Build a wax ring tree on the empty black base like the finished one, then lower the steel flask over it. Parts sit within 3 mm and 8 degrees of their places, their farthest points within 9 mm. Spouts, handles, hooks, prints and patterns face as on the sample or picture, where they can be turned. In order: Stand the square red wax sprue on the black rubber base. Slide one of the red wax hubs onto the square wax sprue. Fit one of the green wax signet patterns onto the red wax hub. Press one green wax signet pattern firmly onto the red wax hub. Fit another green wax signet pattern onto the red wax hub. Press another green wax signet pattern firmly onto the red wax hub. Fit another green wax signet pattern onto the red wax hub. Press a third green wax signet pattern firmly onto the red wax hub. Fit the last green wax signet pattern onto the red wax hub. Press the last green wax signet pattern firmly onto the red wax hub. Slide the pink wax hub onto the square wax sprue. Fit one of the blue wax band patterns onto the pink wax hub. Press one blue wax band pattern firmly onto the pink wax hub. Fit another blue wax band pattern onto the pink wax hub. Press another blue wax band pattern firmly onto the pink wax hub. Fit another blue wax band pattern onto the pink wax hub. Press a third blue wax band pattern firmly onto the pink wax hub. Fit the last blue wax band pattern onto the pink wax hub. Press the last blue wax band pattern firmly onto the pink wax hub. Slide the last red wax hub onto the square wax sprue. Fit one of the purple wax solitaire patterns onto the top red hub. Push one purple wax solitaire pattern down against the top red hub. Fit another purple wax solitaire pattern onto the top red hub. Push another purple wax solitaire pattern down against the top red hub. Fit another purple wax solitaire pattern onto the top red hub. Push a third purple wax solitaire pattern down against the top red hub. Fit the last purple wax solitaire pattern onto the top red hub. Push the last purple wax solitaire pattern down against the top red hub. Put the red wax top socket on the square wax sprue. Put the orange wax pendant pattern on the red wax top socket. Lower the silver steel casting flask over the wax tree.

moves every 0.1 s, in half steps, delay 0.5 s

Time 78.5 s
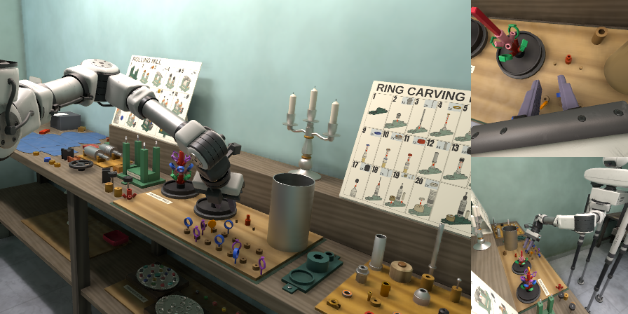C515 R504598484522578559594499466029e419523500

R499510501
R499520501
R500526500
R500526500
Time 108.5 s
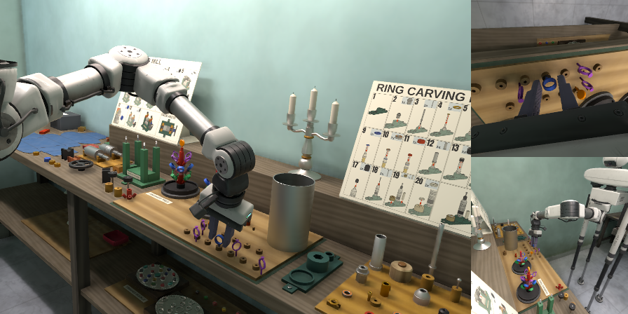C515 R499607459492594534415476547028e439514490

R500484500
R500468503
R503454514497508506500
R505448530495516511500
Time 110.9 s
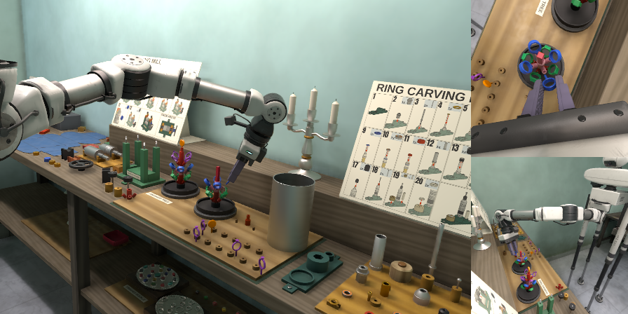C515 R505588515460590518515487598021e440519491

R497504500
R494506500
R494506500
R494506500
R496506499
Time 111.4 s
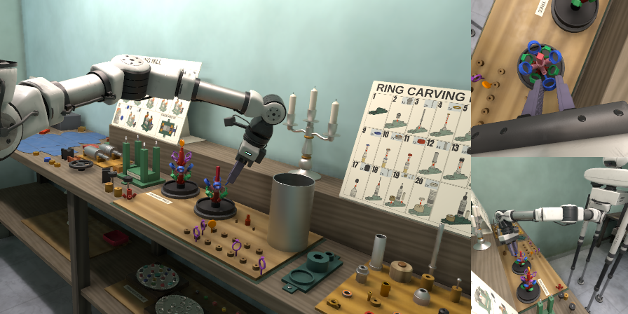C515 R505589515460589519516486598021e440519491

R496506499
hold
hold
hold
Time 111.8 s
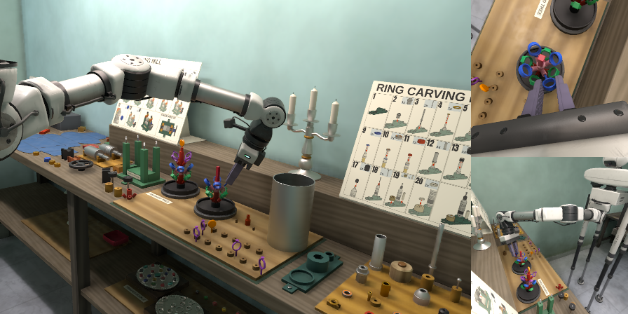C515 R504590515458588521516484597021e440519491

R499500501497496503500
R500500503493494504500
R501502501494494503500
hold
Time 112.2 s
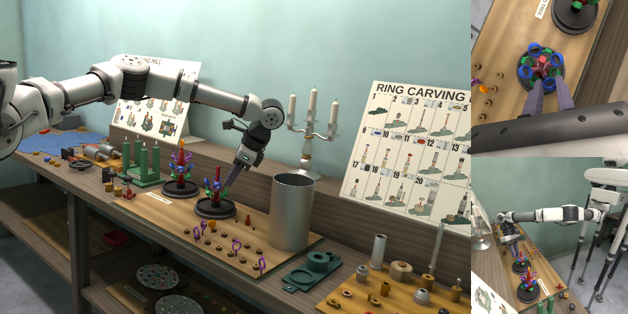C515 R503591515459588521516484597021e439519492

R500500500
hold
R500500500500500500507
hold
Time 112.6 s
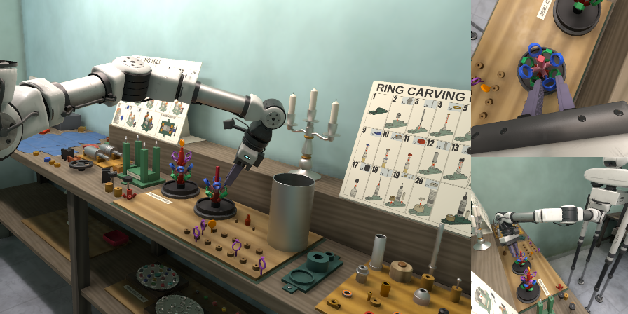C515 R503591515456588518514487598021e441520491

hold
hold
R501498501499498499500
R511494500490490499500
R521490498482482499500
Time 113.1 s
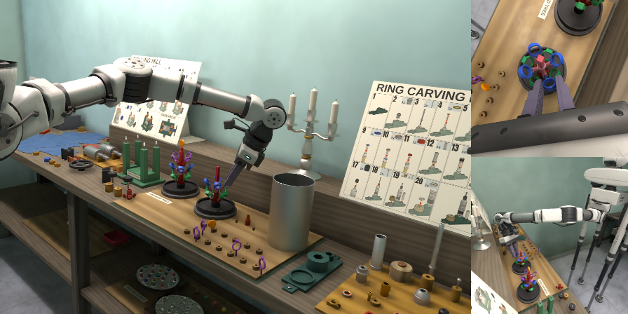C515 R503591515456588517513487598021e441521491

R525490491477478501500
R522490485480480500500
R514494477489488500500e522498485
R502500474496496499500e499484499
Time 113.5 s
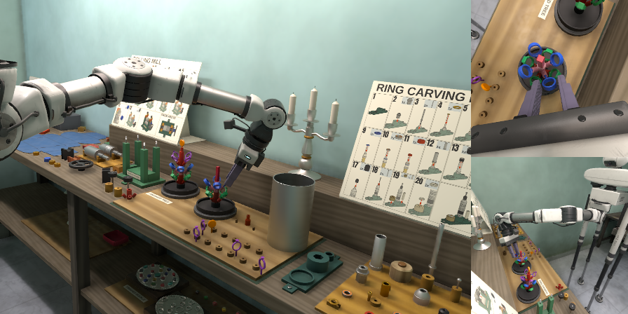C515 R503591515456588517512488598028e441521491

R490504479503500491500
R480504489508500486500
R482504496508500488500
R490508499
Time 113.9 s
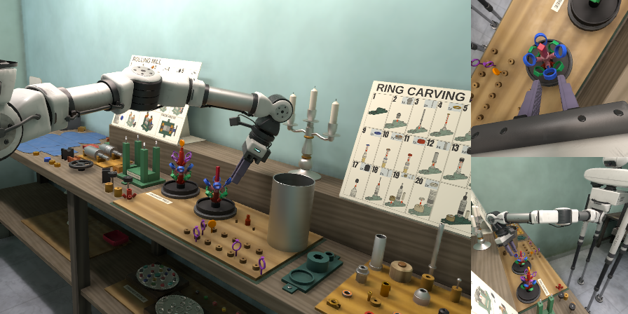C515 R507589514455589498499501600028e448525487

hold
hold
R500498500
R503492500499500499500
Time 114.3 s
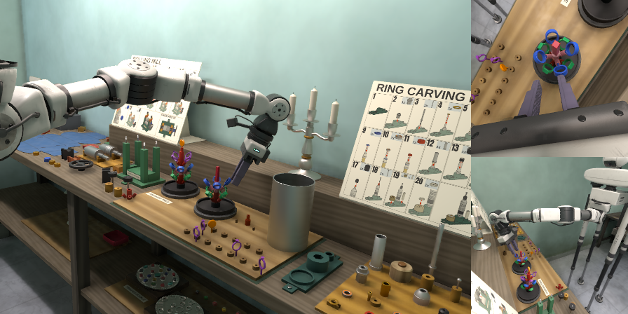C515 R507589510458591497497502600028e443521490

hold
R503496500
hold
hold
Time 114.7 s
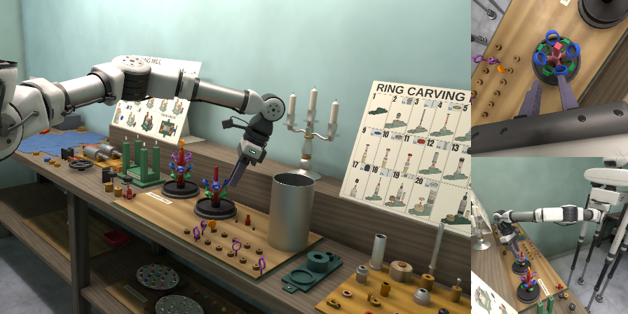C515 R505590509462592500497499600028e440520491

R491490495
R480480484501500499496
R458476466500500497500
R438480452
R420486451498502496500
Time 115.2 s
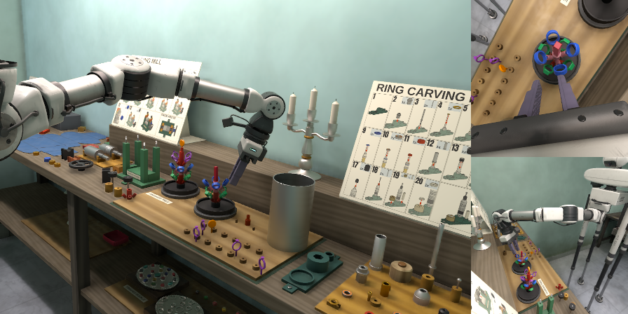C515 R506589509462593499497500600028e440520491

R410492461497502494500
R405504487497504492500
R401514514497506489500
R405522536497508486500
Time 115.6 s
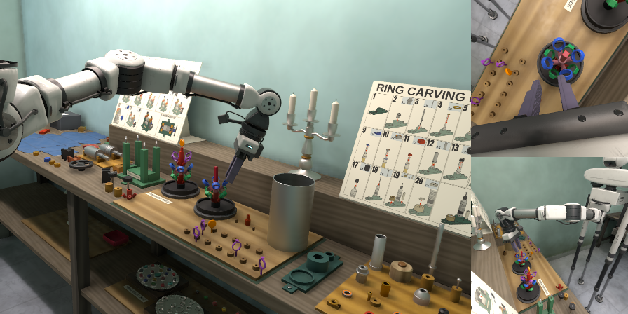C515 R501585506463593500497499600028e434516493

R409526546497508486500
R412528549497508486500
R412530552498508484500
R414528553498508484500
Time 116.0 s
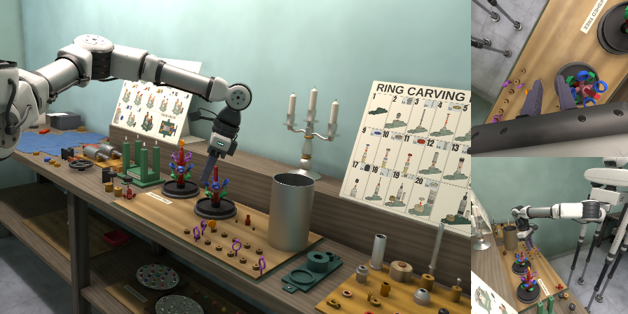C515 R484584499468595500500500600024e414509498

R414528553498508484500
R414528553498508484500
R415528552501510484500
R419526547501508484500
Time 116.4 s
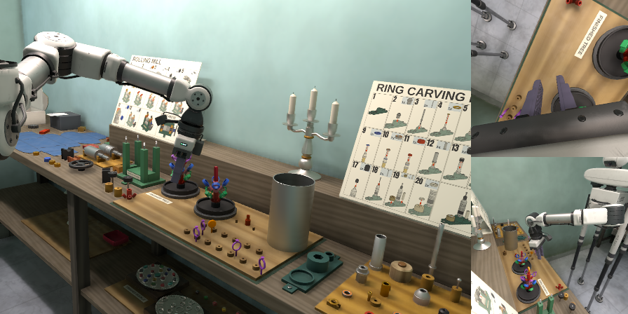C515 R465589507478598500505501600024e390510500

R429522543501508487500
R447518532500506492500
R467512521500504494500
R485506510
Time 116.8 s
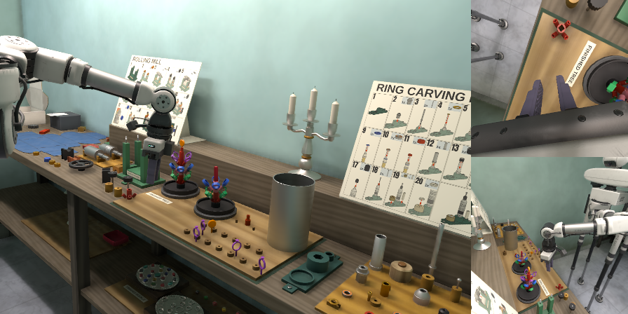C515 R447594518489599500512502599024e368514496

hold
R500500500
hold
R500502500
